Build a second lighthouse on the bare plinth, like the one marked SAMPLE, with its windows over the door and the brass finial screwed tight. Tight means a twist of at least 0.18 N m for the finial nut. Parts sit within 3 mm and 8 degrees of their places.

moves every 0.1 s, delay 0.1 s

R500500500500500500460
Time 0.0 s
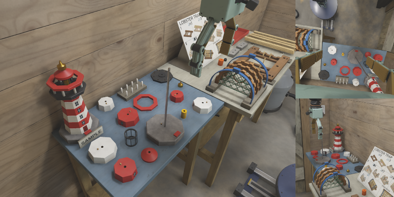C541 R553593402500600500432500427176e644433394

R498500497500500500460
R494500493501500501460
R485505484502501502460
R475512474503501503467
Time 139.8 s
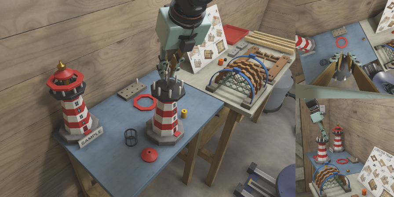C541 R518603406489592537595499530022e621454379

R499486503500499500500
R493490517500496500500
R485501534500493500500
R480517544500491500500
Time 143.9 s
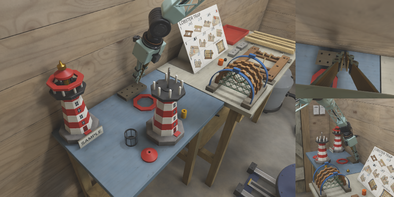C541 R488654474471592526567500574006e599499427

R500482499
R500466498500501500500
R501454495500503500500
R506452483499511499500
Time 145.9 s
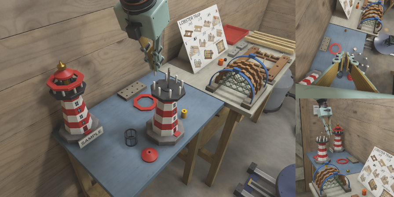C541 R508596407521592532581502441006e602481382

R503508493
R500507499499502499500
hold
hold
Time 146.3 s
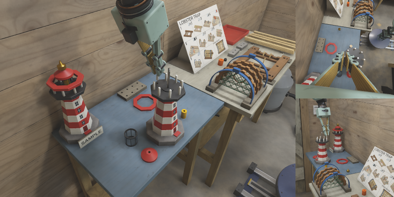C541 R509597403526592529574500433006e600485381

hold
hold
R500502500
R500504499
R500506499
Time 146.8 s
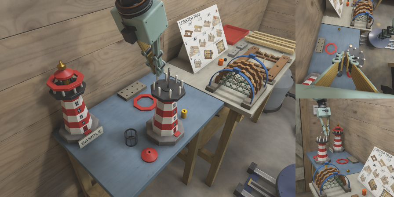C541 R509597403526592529574500432006e599485382

R500506500
R500506500
R500506500
R500506500
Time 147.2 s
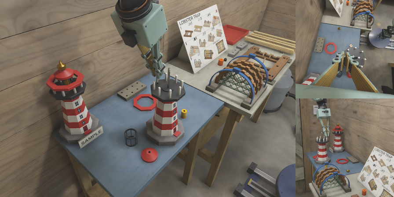C541 R509600403527592529574500432006e599486381

R500506500
R500505500
R500503500
hold
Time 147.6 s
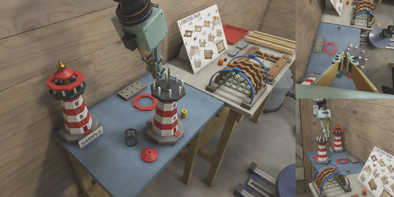C541 R509602403527592529574500432006e598487381

hold
R500500500
hold
hold
R500500500500500500515
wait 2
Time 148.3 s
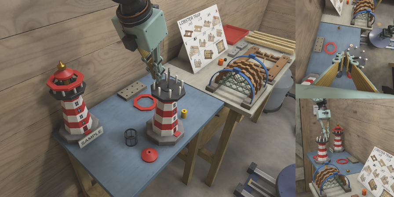C541 R509602403527592529574500432006e598487381

hold
hold
hold
R500495500
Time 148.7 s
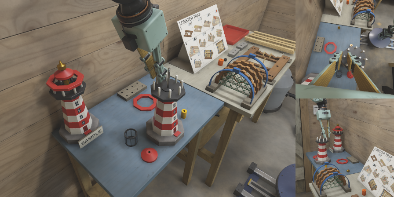C541 R509602403526592529574500432022e598487381

R500487500
R500474500
R500460500
R500457500
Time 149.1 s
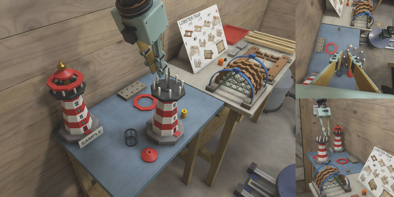C541 R509595403526592529574500433022e600485381

R500465500
R500482500
R500493500
hold
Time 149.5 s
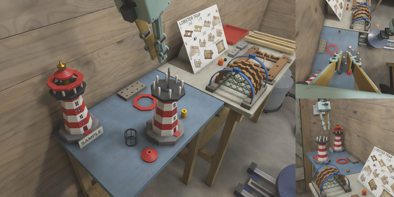C541 R509583403526592528574500433022e602480382

hold
hold
R496499504500498500540
R490499508499496501540
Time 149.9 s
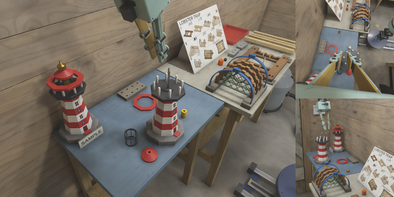C541 R509583403526592529574500433022e602480382

R480508517497492503540
R473519525495488504540
R471531531494486504540
R474537531493484505540
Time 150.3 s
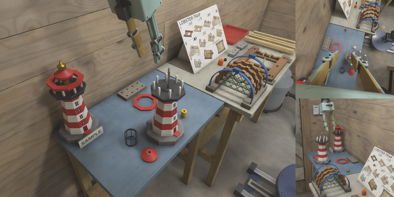C541 R500587410520594527582499443061e600484385

R482543529493484506540
R489546527493483506540
R496549525492484506540
R500550523492484505530
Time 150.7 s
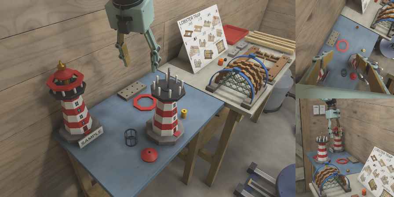C541 R494605422511597521593498462108e598489395

R504550522492485505500
R505550521492485504500
R506550521492485503500
R506549520492486503500
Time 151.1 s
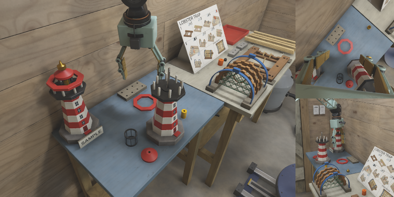C541 R495625431504599512599498483130e598490404

R506548518493487502500
R505543516494489502500
R504537513495491501500
R503533510496493501500
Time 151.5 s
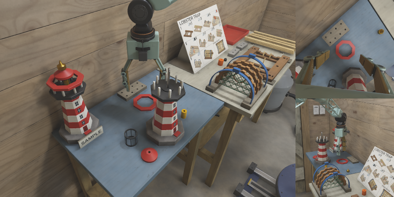C541 R497644438501600503600499501130e596498414

R502524506
R501518502499499501500
R500509500
hold
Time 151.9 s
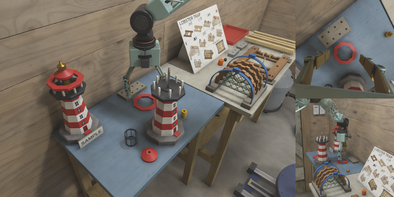C541 R498654440501600500600499506130e594504418

hold
hold
R500504500
R500510500
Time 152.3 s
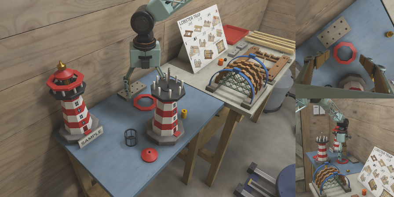C541 R498654440500600500600500506130e594504418

R500518500
R500522500
R500518500
R500512500
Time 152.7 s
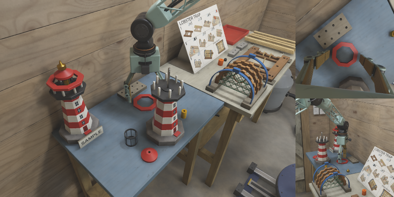C541 R498661440501600500600499506130e593509419

hold
R500503500
hold
hold
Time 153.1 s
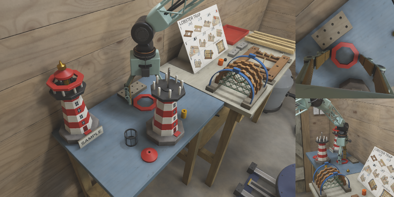C541 R498663440500600500600500506130e592511419

R500500500500499500460
R500499500500499500460
R500500500500500500460
hold
R500500500500500500470
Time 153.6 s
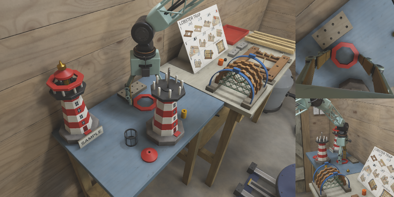C541 R498663440500600500600500506119e592511419

R500500500
R500499500
R500492500
R500481500
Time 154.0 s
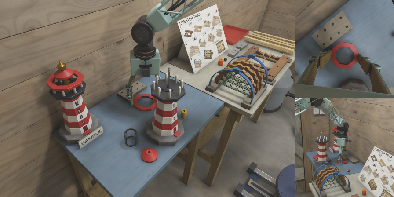C541 R498663440500600500600500506113e592511419

R500463499
R501451498
R503442493
R506442488
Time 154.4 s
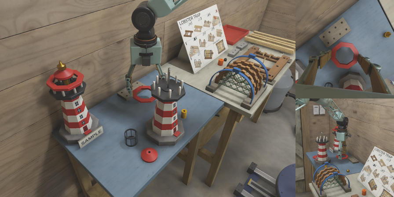C541 R499647439499600501600501506113e596501418

R508443484
R508443482
R508444481
R509445481499501498500
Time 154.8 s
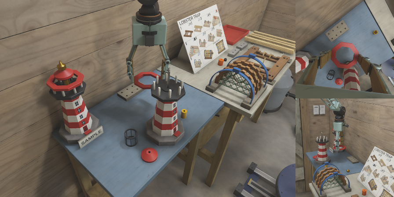C541 R501624433498600501600501506113e603484413

R509444481
R509444480
R510445479
R511447477
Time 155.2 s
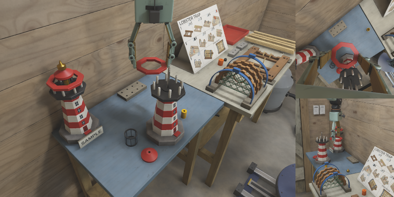C541 R505601425499600500600501505113e611469408

R513451471
R516456465
R519470458500501498500
R521484454
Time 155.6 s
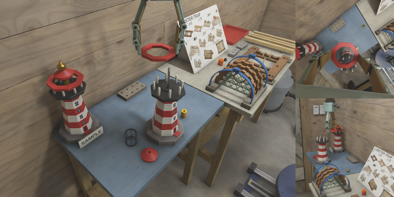C541 R511582412499600501600501505113e620456400

R519499457
R516506466
R509511480
R504514491
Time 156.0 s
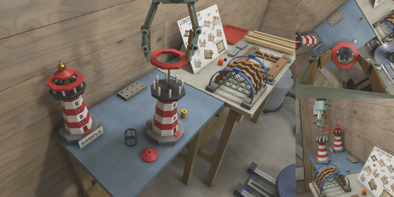C541 R518582396499600501600500505113e626449391

R501515498
R500514500
R500512500
R500513500
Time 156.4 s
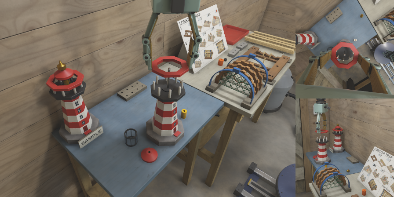C541 R518587395501600500600499505113e624451390

R500513500
R500513500
R500513500
R500513500
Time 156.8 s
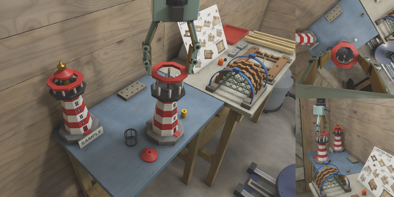C541 R518593395501600500600499505113e622453390

R500512500
R500511500
hold
R500502500
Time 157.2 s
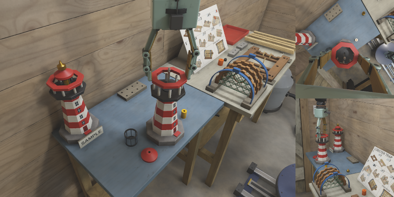C541 R518598395501600500600499505113e620455390

hold
hold
hold
R500502500
R500504500
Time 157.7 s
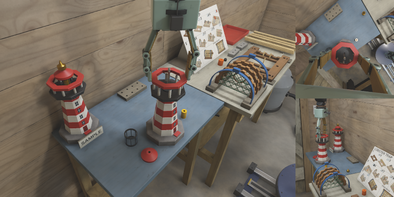C541 R518598395500600500600500505113e620455391

R500506500
R500506500
R500506500
R500506500
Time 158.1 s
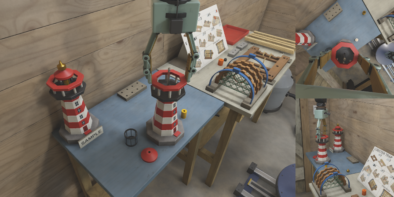C541 R518600395500600500600500505113e620456391

hold
R500502500
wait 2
R500500500500500500511
hold
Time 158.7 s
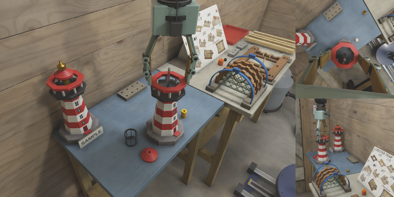C541 R518602395500600500600500505113e619456391

hold
hold
hold
hold
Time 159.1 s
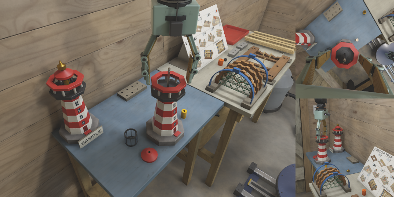C541 R518602395500600500600500505124e619456391

R500498500
R500494500
R500487500
R500479500
R500477500
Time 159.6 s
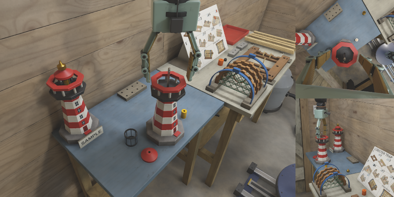C541 R518598395500600500600500505124e620455391

R500482500
R500491500
R500497500
hold
